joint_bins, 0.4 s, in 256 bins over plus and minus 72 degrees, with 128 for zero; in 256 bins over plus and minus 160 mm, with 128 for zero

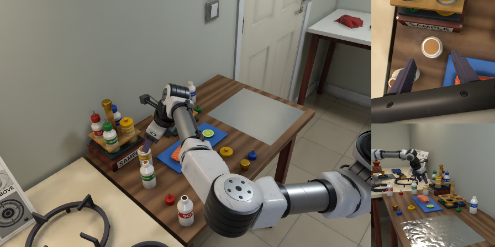R joints -60 103 86 100 -79 -76 122, 844 105 112, 46 13 -88, 26 -97 0, 60. Torso joints 587. Base. Camera 300 578 735, 50 -61 -62, -80 -60 -5

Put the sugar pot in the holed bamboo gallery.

131 124 132 124 133 131 129 140 128 128 128 128
